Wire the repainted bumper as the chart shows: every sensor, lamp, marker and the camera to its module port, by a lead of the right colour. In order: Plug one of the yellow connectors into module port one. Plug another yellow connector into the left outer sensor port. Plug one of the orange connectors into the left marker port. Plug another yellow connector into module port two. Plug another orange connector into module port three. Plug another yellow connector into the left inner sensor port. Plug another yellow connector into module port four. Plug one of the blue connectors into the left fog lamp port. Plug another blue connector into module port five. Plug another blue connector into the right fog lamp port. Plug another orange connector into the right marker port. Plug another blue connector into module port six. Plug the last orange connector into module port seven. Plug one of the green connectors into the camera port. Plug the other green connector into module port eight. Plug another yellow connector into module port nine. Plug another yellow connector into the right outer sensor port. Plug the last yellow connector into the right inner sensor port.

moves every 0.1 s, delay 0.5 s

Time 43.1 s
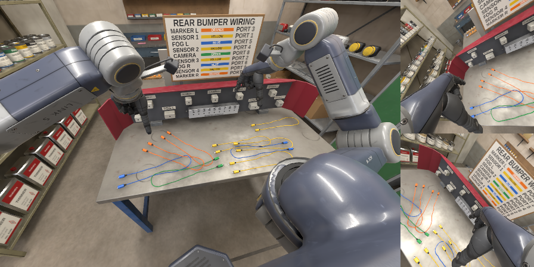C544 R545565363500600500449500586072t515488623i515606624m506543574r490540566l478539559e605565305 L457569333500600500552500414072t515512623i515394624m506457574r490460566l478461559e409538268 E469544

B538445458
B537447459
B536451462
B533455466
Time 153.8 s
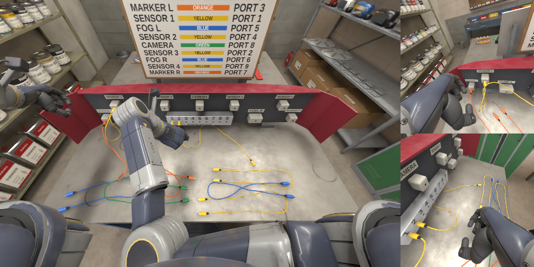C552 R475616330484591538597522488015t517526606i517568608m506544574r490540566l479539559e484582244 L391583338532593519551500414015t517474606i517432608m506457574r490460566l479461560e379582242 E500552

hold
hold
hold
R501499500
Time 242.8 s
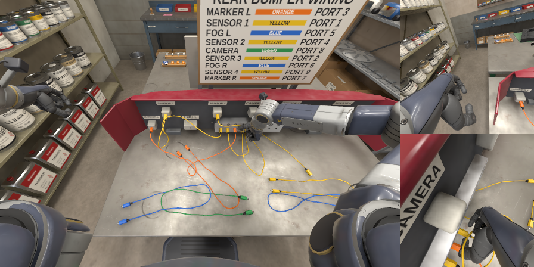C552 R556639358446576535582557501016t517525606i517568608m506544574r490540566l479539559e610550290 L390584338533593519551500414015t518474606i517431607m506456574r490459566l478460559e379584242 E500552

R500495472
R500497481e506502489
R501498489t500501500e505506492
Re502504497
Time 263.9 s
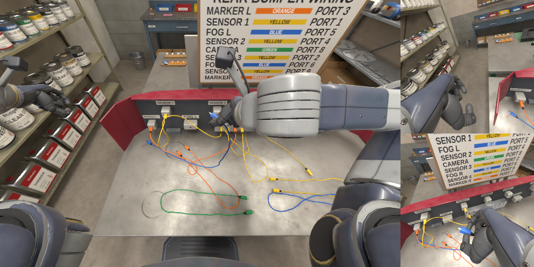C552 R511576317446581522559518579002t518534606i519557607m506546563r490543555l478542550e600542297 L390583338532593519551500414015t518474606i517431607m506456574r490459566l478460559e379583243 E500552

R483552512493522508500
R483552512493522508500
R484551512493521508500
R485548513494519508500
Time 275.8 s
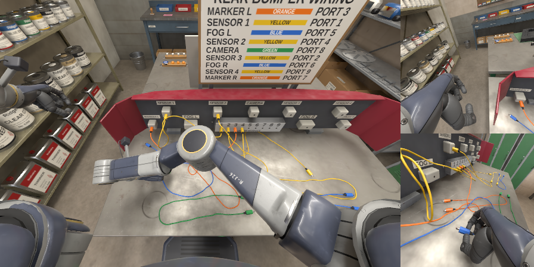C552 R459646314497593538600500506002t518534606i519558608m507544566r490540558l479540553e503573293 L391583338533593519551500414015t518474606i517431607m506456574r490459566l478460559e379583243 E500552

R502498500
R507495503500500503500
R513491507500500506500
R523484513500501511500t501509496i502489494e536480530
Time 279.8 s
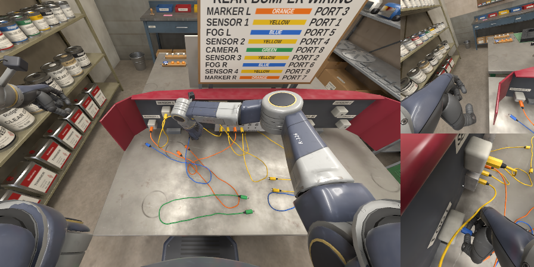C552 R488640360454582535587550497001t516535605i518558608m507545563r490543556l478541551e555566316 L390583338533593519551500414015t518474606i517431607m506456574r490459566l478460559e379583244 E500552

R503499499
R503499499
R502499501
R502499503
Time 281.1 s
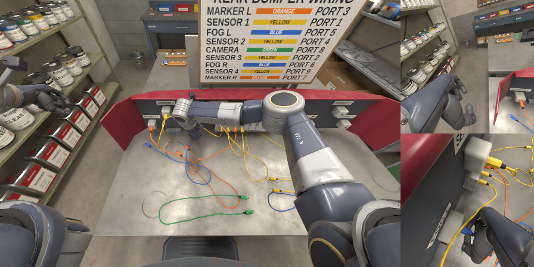C552 R488640359454581536586550497001t516535605i519558608m507545563r490543556l478541551e556565315 L390583338533593519551500414015t518474606i517431607m506456574r490459566l478460559e379583243 E500552

R499498507505503500500
R497498507504512500500
R497499506507510500500
R497500506510503500500
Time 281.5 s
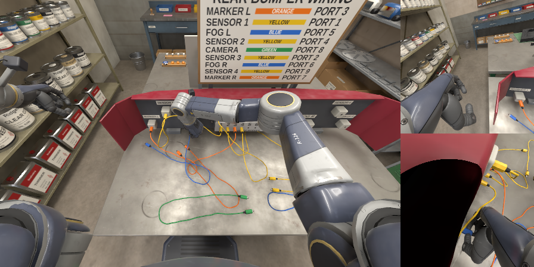C552 R488640361455584528587549493001t515536605i518558608m507545563r490543556l478541551e553566316 L390583338532593519551500414015t518474606i517431607m506456574r490459566l478460559e379583244 E500552

R499501506510496500500
R500501506508492501500
R501499507503491501500
R501498507497492500500
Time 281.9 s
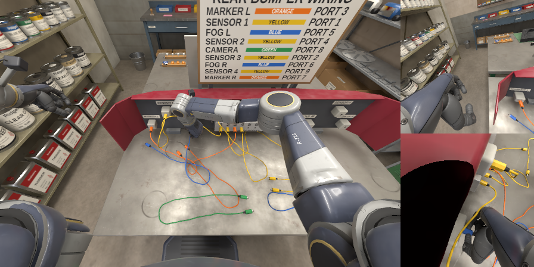C552 R488640361455583531587550493001t514536605i518558608m507545563r490543556l478541551e553566316 L390583338532593519551500414015t518474606i517431607m506456574r490459566l478460559e378583244 E500552

R500497506495498500500
R499497505495504500500
R500498503498504500500
R501499501501502500500
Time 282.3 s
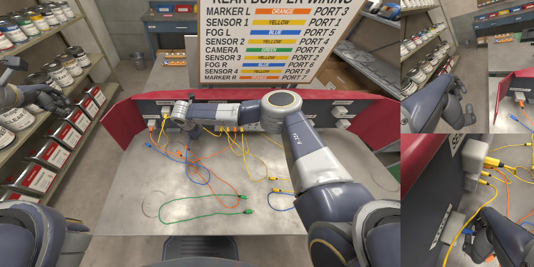C552 R488640361454579542586551499001t515536605i518558608m507545563r490543556l478541551e555565316 L390583338533593519551500414015t518474606i517431607m506456574r490459566l478460559e379583244 E500552

R502500499
R502500499
R502500501
R502500503
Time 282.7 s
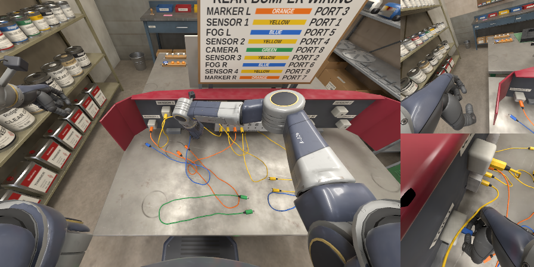C552 R488640361453581535586550498001t515536605i518558608m507545563r490543556l478541551e556565316 L390583338533593519551500414015t518474606i517431607m506456574r490459566l478460559e379583244 E500552

hold
hold
hold
R502500501i504480487
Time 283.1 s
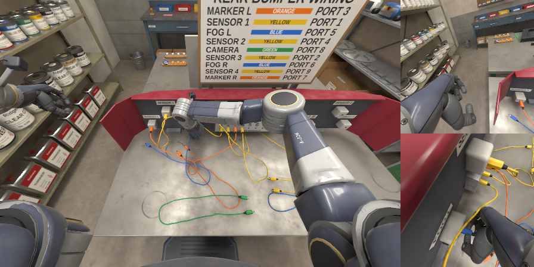C552 R488640360454581536586551497001t516535605i519558608m507545563r490543556l478541551e556565315 L390583338533593519551500414015t518474606i517431607m506456574r490459566l478460559e379583243 E500552

R502500500t504513494i503486491m500500502r499499502l500499501
Rt502501499i500499497m500499506r500498506l501498506
Rt502493502i499509500m500497509r500499506l501498505
Rt502492500i499510500m500499509r500498507l500499503
Rt501491501i499510500r500499505l500500502
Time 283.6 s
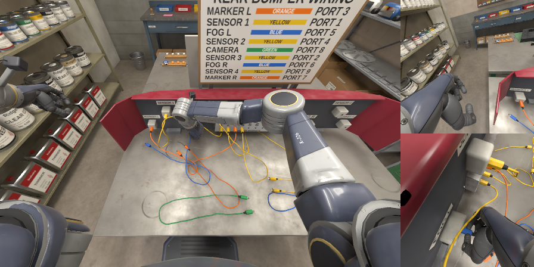C552 R488640360454581536586551497001t515535605i519558608m507545563r490543556l478541551e556565315 L390583338533593519551500414015t518474606i517431607m506456574r490459566l478460559e379583243 E500552

Ri500503500r500499503
Rt500499500r500500502l501500502
R501499498r500500501
R501499498t500501500l500500502
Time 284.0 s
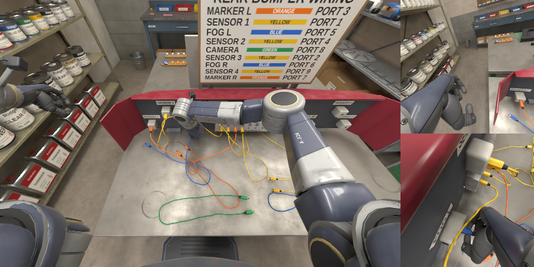C552 R488640360454581536586551497004t516533606i518561607m507543569r490541561l479539556e556565315 L390583338533593519551500414015t518474606i517431607m506456574r490459566l478460559e379583243 E500552

hold
Rl500500501
hold
hold
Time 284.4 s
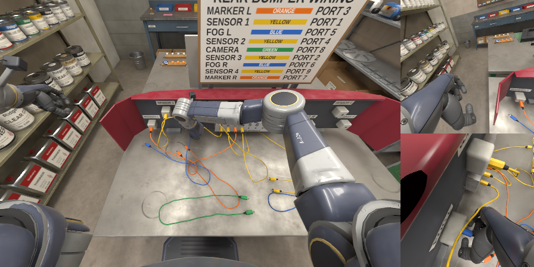C552 R489640360454581536586550497016t517525606i517569608m507543574r490540566l479539558e556565315 L390583338533593519551500414015t518474606i517431607m506456574r490459566l478460559e379583243 E500552

R502497498
R504494497
R507489494
R508485489
R507481481500500499500
R505479473500500497500
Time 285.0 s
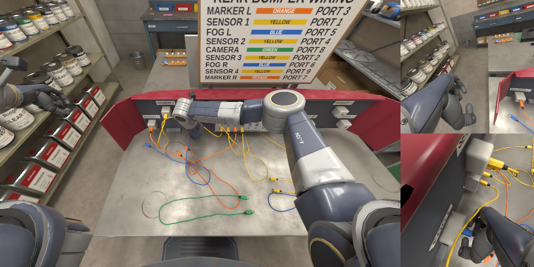C552 R489640360454581536586550497015t518526606i517568608m507543574r490540566l478539560e556565315 L390583338533593519551500414015t518474606i517431607m506456574r490459566l478460559e379583243 E500552

R501479465500500493500
R497481458500500487500
R493483454500500481500
R491484454500500477500
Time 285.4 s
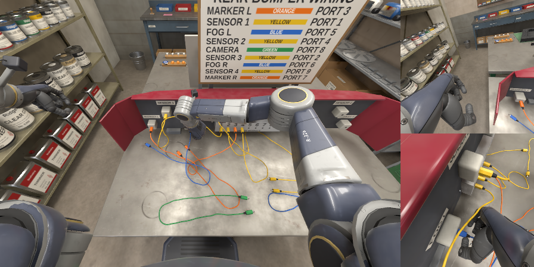C552 R491635357454581536586550497015t518526606i517568608m507543574r490540566l479539560e560562315 L390583338533593519551500414015t518474606i517431607m506456574r490459566l478460559e379583242 E500552

R491486457500500476500e442482491
R493489463501501479500e444477486
R495491473501501485500e460484487
R497494483500500491500e475493491
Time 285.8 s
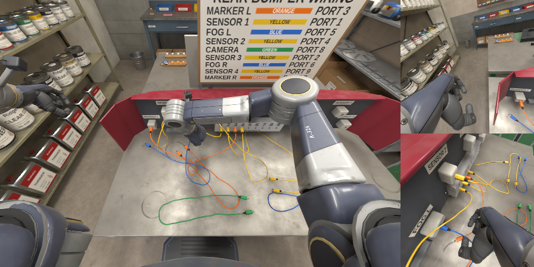C552 R491627341466587537593537497015t518526606i517568608m507543574r490540566l479539560e557556315 L390583338533593519551500414015t518474606i517431607m506456574r490459566l478460559e379583243 E500552

R500498492500500496500e487497495
Re495499498
R501500499
R500499499499500500500
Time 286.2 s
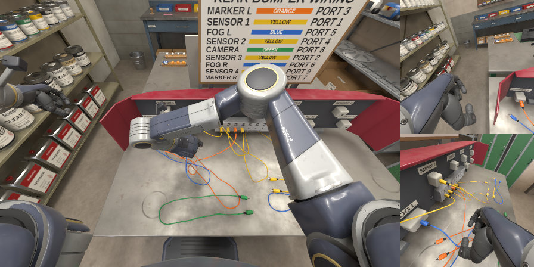C552 R489621324495592538600506497015t518526606i517568608m507543574r490540566l479539560e536548312 L390583338533593519551500414015t518474606i517431607m506456574r490459566l478460559e379583243 E500552

hold
R501500498500500500500
hold
B499500500
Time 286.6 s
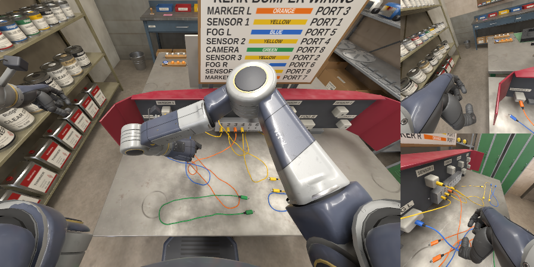C552 R489621321501593538600500497015t518526606i517568608m507543574r490540566l479539560e529545309 L391583338533593519551500414015t518474606i517431607m506456574r490459566l478460559e379583243 E500552

B490499500
R501499499 B475498500
B462496500
B456496500
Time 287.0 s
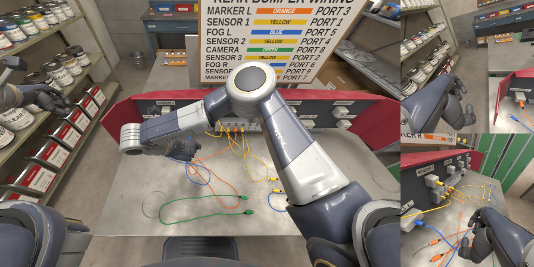C552 R489621321501593537600500497015t518526606i517568608m507543574r490540566l479539560e529545309 L390583338533593519551500414015t518474606i517431607m506456574r490459566l478460559e379583243 E500552

B460496500
B473498500
B490499500
hold
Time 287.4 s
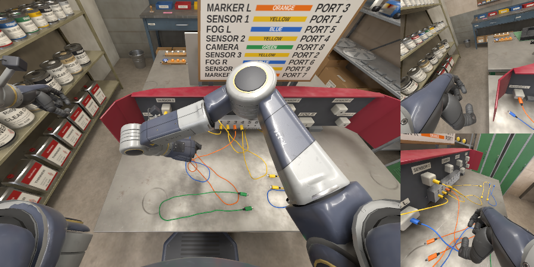C553 R489621320501593537600500497015t518526606i517568608m507543574r490540566l479539560e529545309 L391584337533593518550499414015t518474606i517431607m506456574r490459566l478460559e379583242 E500552

hold
hold
hold
hold
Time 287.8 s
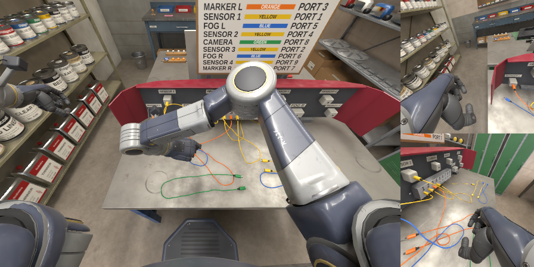C552 R488620323501592538600500497015t518526606i517568608m507543574r490540566l479539560e529546313 L390582339532593520551501414015t518474606i517431607m506456574r490459566l478460559e379583247 E500552

hold
hold
hold
hold
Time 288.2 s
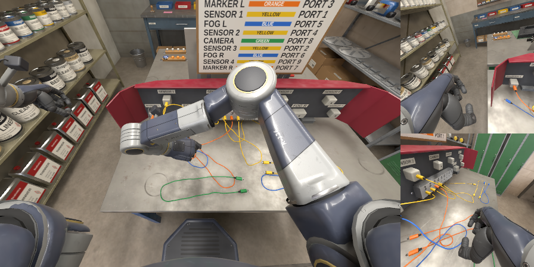C552 R489621321501593537600500497015t518526606i517568608m507543574r490540566l479539560e529545308 L391583338533593518550499414015t518474606i517431607m506456574r490459566l478460559e379583242 E500552

R500501501500496500500
R498503504500491500500e496492497
R495506510500484500500e496488496
R492510515500478500500e500492498
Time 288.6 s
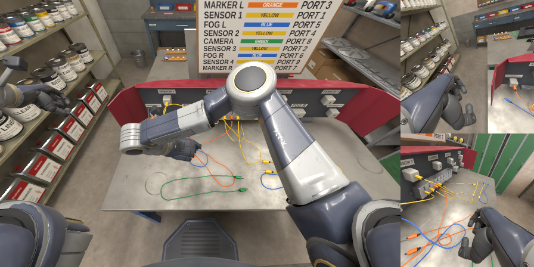C552 R489621321501593537600500497015t518526606i517568608m507543574r490540566l479539560e529545309 L390583338533593519551500414015t518474606i517431607m506456574r490459566l478460559e379583243 E500552

R490513519500473500500e506499502
R489513521500470501500e511504505
R489513522501469501500e515504506
R489514522501469500500e515501505
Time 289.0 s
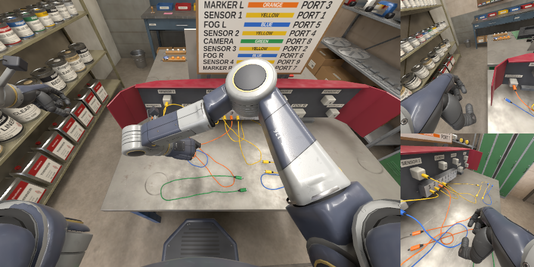C552 R488622323498593537600500506015t518526606i517568608m507543574r490540566l479539560e529544309 L390583338533593519551500414015t518474606i517431607m506456574r490459566l478460559e379583243 E500552

R489514522500469500500
R489513522500470501500
R489512521500472501500
R490511518500474500500e518507505
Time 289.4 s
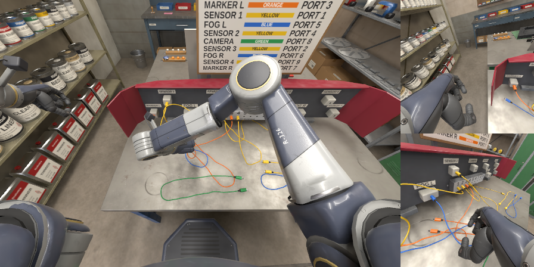C552 R483627331485593534591500541015t518526606i517568608m507543574r490540566l479539560e531543309 L390583338533593519551500414015t518474606i517431607m506456574r490459566l478460559e379583243 E500552

R493508513501481501500e515507504
R497504508501488501500e510506503
R499501504
hold
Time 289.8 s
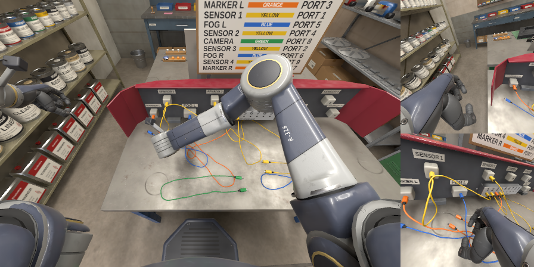C552 R476634341470593522559500581015t518526606i517568608m507543574r490540566l479539560e538543312 L390583338533593519551500414015t518474606i517431607m506456574r490459566l478460559e379583243 E500552

hold
hold
hold
hold
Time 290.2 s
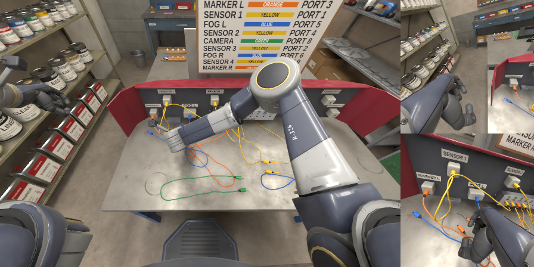C552 R473637346466593514537500593015t518526606i517568608m507543574r490540566l479539560e544545313 L390583338533593519551500414015t518474606i517431607m506456574r490459566l478460559e379583243 E500552

hold
R501500500
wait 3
R499506499
R497513500
R495522501e498527503
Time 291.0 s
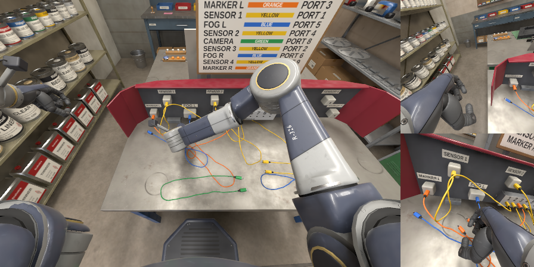C552 R473637347465593514537500593015t518526606i517568608m507543574r490540566l479539560e544546313 L390583338533593519551500414015t518474606i517431607m506456574r490459566l478460559e379583243 E500552

R493527501500499500500e496532502
R494530501e491528500
R494528501
R497524500
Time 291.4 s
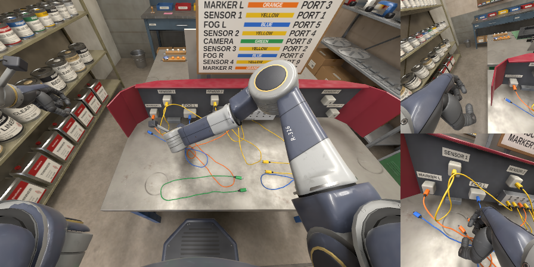C552 R472640347465593514537500593015t518526606i517568608m507543574r490540566l479539560e543546313 L390583338533593519551500414015t518474606i517431607m506456574r490459566l478460559e379583243 E500552

R499521499
R501514500
R501510499
hold
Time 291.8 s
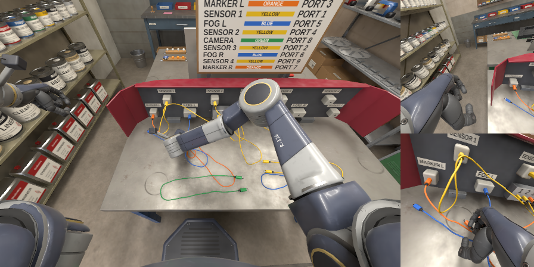C552 R469651348466593513537500593015t518526606i517568608m507543574r490540566l479539560e541558314 L390583338533593519551500414015t518474606i517431607m506456574r490459566l478460559e379583243 E500552

hold
Ri499501501
Ri499501502
Rt500504500i500497501
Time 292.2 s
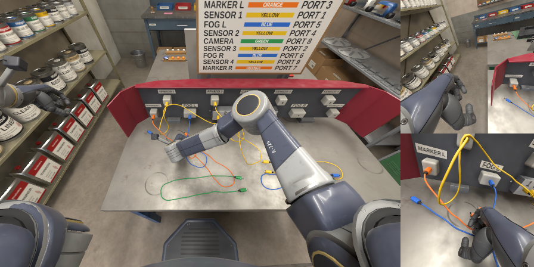C552 R469660348465593514536500593015t518526606i518568607m507543574r490540566l479539560e538565313 L390583338533593519551500414015t518474606i517431607m506456574r490459566l478460559e379583243 E500552

R501503497t500505500i500496501
R501503497i500496501
Ri500496501
Ri500496501
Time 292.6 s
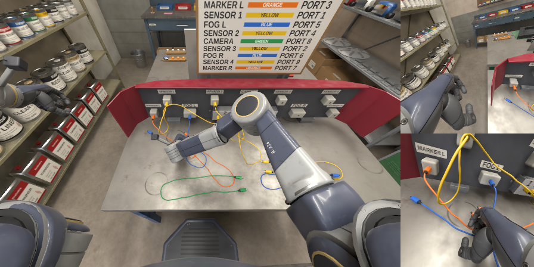C552 R469660349466593514537499593014t518526606i518567606m507543574r490540566l479539560e538565313 L390583338533593519551500414015t518474606i517431607m506456574r490459566l478460559e379583243 E500552

Rt499502500i500496501
Rt499503500i500496501
Rt499503500i500496501
Rt500503500i500496501
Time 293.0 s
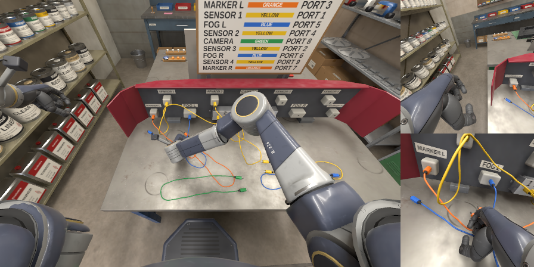C552 R469660349465593514537499593008t518530606i518564607m507543574r490540566l479539560e537565313 L390583338533593519551500414015t518474606i517431607m506456574r490459566l478460559e379583243 E500552

Rt500503500i500496501
Rt500503500i500496501
Rt500503501i500496501
Rt500503501i500499501
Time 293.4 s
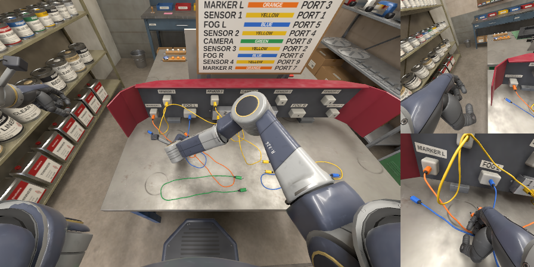C552 R469660349465593514537499593003t518533606i518558607m507543574r490540566l479539560e538565313 L390583338533593519551500414015t518474606i517431607m506456574r490459566l478460559e379583243 E500552

Rt500504500i500501501
Rt500502499
R501499498t501504497i501495498m500500499r500500499l500500499
R501494498t501511493i502488493m500500497r500500497l500500497
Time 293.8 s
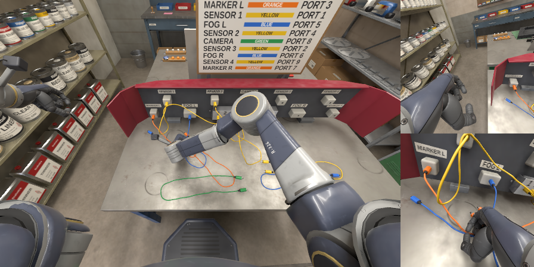C552 R469660349466593514537499593000t518536606i519553607m507543574r490540566l479539560e538565313 L390583338533593519551500414015t518474606i517431607m506456574r490459566l478460559e379583243 E500552

R501487495t502518488i503483488l501500497
R503483491t503520486i504482486m500500497r500500497l501501497
R505485482i503483487m500500497r500500497l501501498
R508491473t503520487m500500497r500500497l500500498
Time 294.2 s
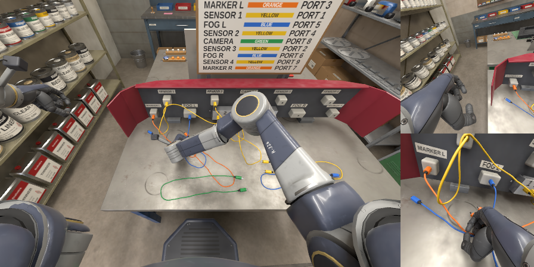C552 R469660349465593514537500593000t518537607i519554608m507543574r490540566l479539560e538565313 L390583338533593519551500414015t518474606i517431607m506456574r490459566l478460559e379583243 E500552

R510495467i504482487m500500497r500500497l500500498
R510497464m500500497r500500497l500500498
R509497464t503521486i504481486m500500497l500501498
R510497463t503521485i504481485m500500497r500501498l500501498
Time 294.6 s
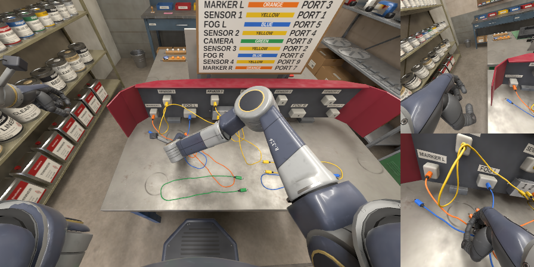C552 R469655345465593514537500593000t518539606i519551607m507543571r490540563l479540556e539562313 L390583338533593519551500414015t518474606i517431607m506456574r490459566l478460559e379583243 E500552

R510497463
R510497463t503522484m500501498r500501498l500501499
R510498463r499501499l500501499
R510498464m500501499r499501499
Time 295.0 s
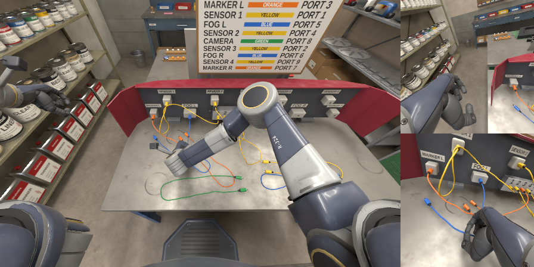C552 R473652331465593514537500593000t518539607i519551608m507543567r490540559l479540553e540559314 L390583338533593519551500414015t518474606i517431607m506456574r490459566l478460559e379583243 E500552

R509501468r500502499
R507506474i504481484
R504514484
R502518493
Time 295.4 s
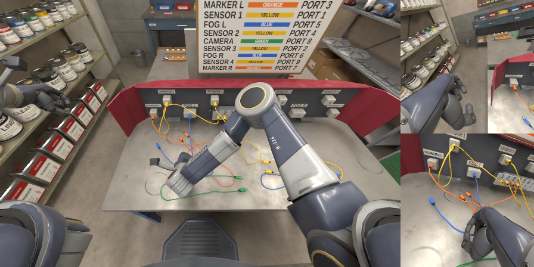C552 R477651317465593514537500593000t518539607i519551608m507544564r490541557l478541552e539559314 L390583338533593519551500414015t518474606i517431607m506456574r490459566l478460559e379583243 E500552

R501516498
R501511499r499500500
R501505499
hold
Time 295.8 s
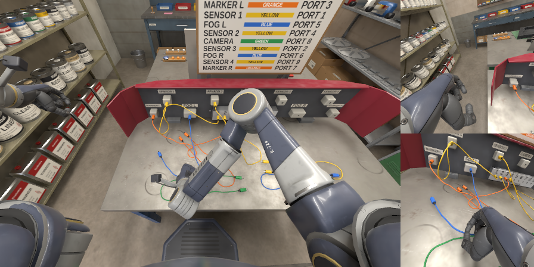C552 R480653303465593514537500593000t518539607i519551608m507545563r490543556l478542551e535563313 L390583338533593519551500414015t518474606i517431607m506456574r490459566l478460559e379583243 E500552

R501500499
hold
hold
hold
